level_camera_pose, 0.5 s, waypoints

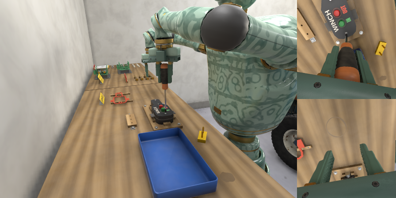R 11 226 1006, 0 100 0, 98 0 21, 50. L 57 171 657, 1 100 0, 91 -1 -42, 29. Base. Camera 375, -2 35 93, 100 5 0
R503557502500600500598500521050 L514543414501600500591499458029 B500500500

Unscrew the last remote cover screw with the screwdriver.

L514543414500600499498499400000
